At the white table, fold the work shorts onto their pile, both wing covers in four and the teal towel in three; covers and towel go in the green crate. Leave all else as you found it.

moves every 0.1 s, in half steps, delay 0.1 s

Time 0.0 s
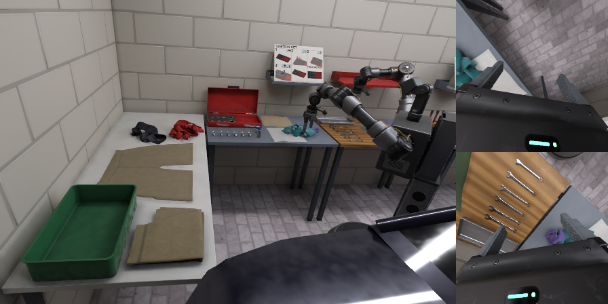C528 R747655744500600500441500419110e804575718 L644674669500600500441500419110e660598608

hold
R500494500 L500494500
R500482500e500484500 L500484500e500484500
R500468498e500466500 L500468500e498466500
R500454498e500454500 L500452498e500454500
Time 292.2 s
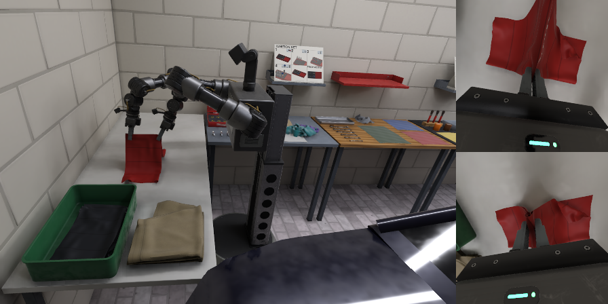C528 R373670582486598486488512599014e427597633 L410670586457589485488511599004e447577545

R496434496492502506500 L494434496492500508500e540436522
R494434496492502508500 L496434496490502508500
R492432494490502508500 L494434494490502508500
R490434492490502508500 L490434492490502510500
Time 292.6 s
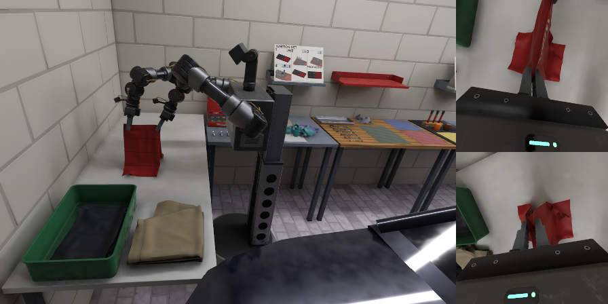C528 R372655581481596481489517598014e427589637 L409655585452585480488517598004e454566549

R490436492492502508500 L490434492492502510500e538452512
R490434492492502510500 L490434490490502510500e548446516
R490432492490502510500 L492432490490502508500
R490432490490502510500 L492432492490502508500
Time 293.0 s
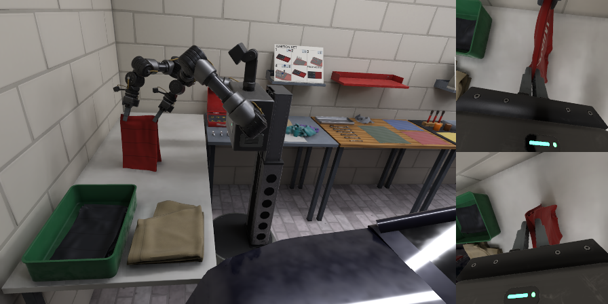C528 R370641579475593475489523597014e429582640 L407641583446580475489523597004e462556551

R488436490492504510500 L488434490492502510500e520476496
R488440488492504508500 L488440488492502510500e512484492
R488444488492502508500 L490444488492502508500
R490450490494502508500 L490448490492502506500
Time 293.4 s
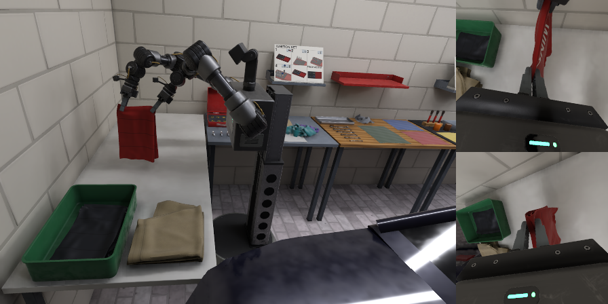C528 R367628577469590469489529595014e432576641 L405628581441575471489528595004e467551551

R492454494494502506500 L492454492494502506500
R492458494494502506500 L494460494494502506500
R492466492494500506500 L492464494494502506500
R494472492496500504500 L494472494
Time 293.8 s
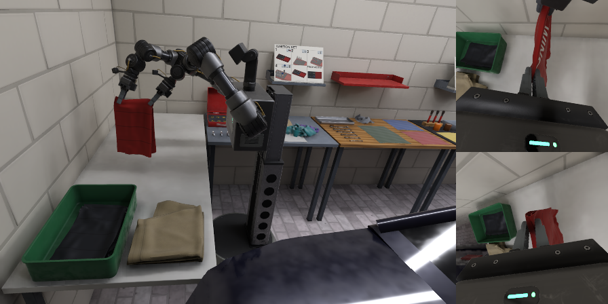C528 R366618575464587466489533594014e434571640 L403619579438572468489532594004e470547551

R494476496 L496476494496500504500
R496482496498502502500 L496482496
R496488498498502504500 L498486498498500502500
hold
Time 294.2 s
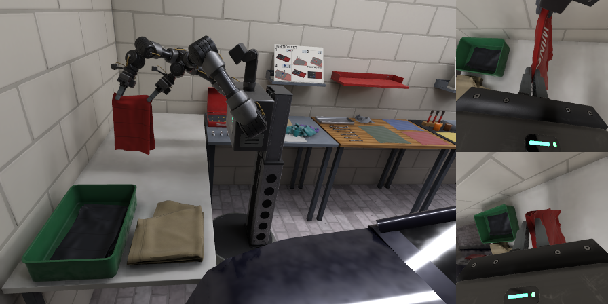C528 R365614574463586464489534593014e435570639 L402614578436570467488534593004e472545551

R498498500
hold
hold
hold
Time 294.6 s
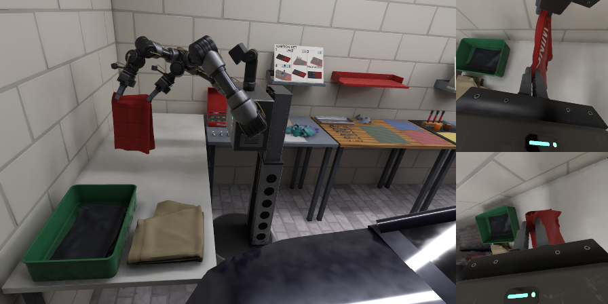C528 R364614574462585464489534593014e435569639 L401614578436569467488534593004e473545551

hold
hold
hold
hold
hold
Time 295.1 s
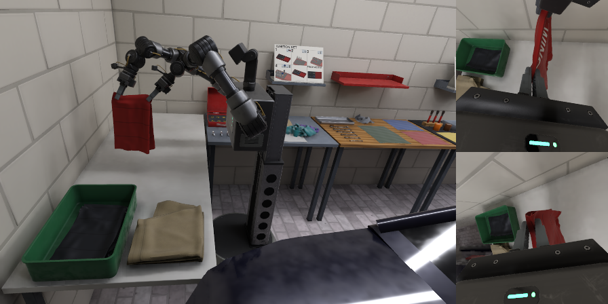C528 R364614574462585464489534593014e435569639 L401614578436569467488534593004e473545551

hold
B500500503
B500500513
B501500526
R500500494 L502498494 B502500539
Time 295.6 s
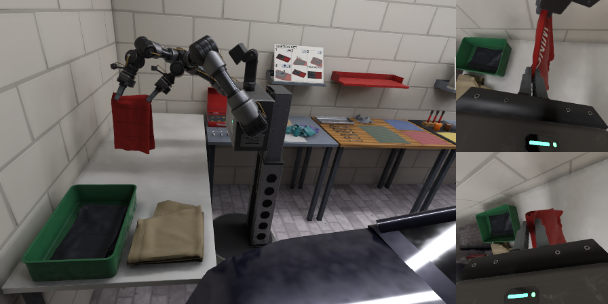C528 R365613571463585463487535593014e434569638 L402614575437569465486534593004e473545550

R500500492500498500500 B502500551
L500500494 B502500562
R502500496 L502500496 B502500568
R502498498 B502500574
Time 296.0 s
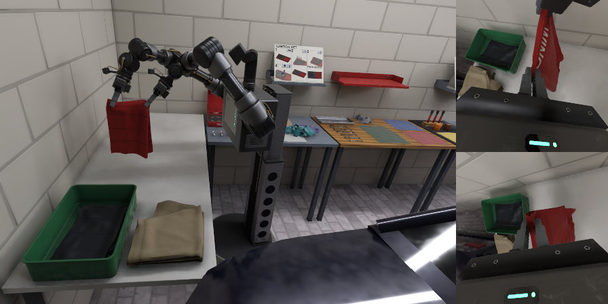C528 R370614542470585457472535589014e429569622 L405614552443569456472534590004e479545540

B502500577
B502500578
L502498498 B503500576
B503500572
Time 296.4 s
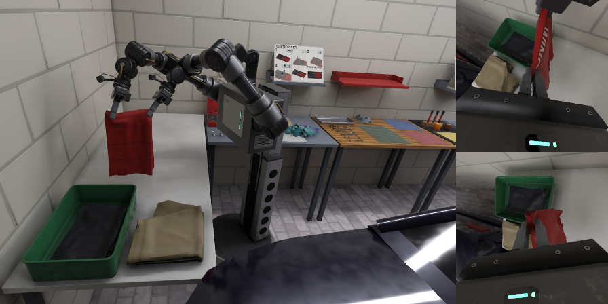C528 R385613504480585452452535581014e424569595 L418614523454569444452534581004e492545527

R500500500 B502500566
B502500558
R500498504 B502500548
L500498504 B501500534
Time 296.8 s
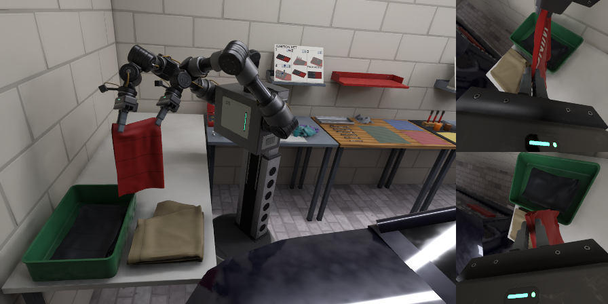C528 R404614476489585449438535570014e425569572 L432614500466569437438534571004e505545518

B500500522
L498498506 B501500510
R496498506 L498498506 B508500503
R496500504500502500500 B520500501
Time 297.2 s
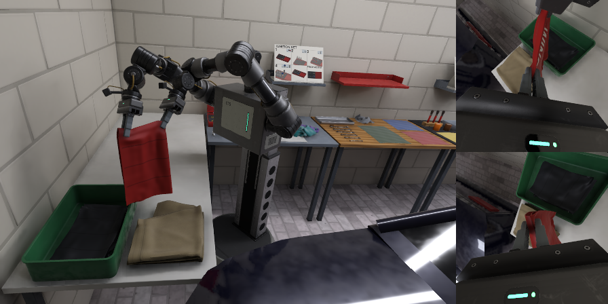C528 R410613469492585448434535567014e427569563 L437613494469569435434534567004e510545516

L494504498500500500500 B533500504
B545500507
L494506490 B555501508
B560501509
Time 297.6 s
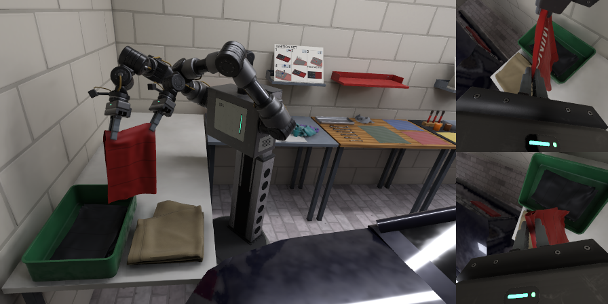C528 R400613457492585448434535567014e418569554 L427613483470569434433534566004e501545507

B562501508
B559500507
B554500506
B544500506
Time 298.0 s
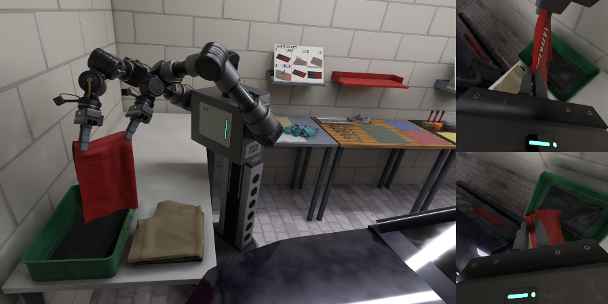C528 R385614435494585448432534565014e401569533 L411614462471569434432534565004e485545488

B533500505
B519500503
hold
hold
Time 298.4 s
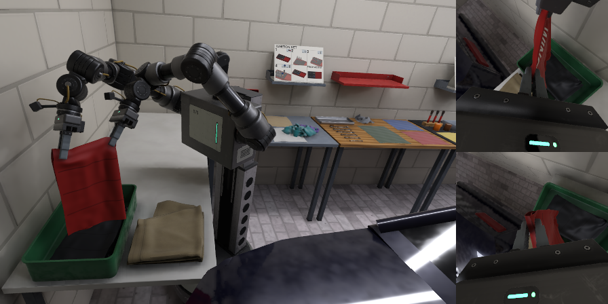C528 R378614424495586449432534564014e391569520 L404614451473570434431534564004e477545477

hold
hold
hold
hold
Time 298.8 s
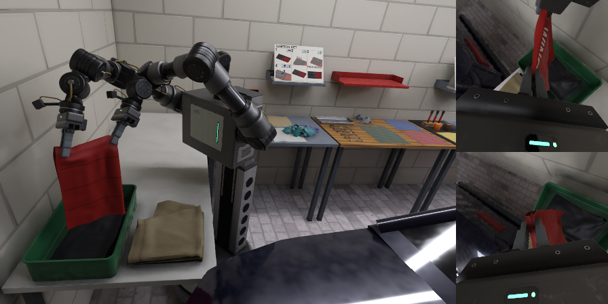C528 R379613426494585448431535564014e391569520 L405613452472569433431534564004e477545477

hold
hold
hold
hold
